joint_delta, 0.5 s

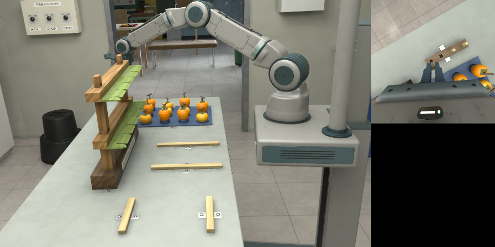R joints 23 55 10 61 -11 47 5, 758 -225 135, 29 -10 -95, -29 -96 1, 9. Torso joints 582. Base. Camera 211 1263 581, 16 -92 -36, -99 -15 -5

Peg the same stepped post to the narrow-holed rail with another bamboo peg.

R570308515819489157471491 B500500500
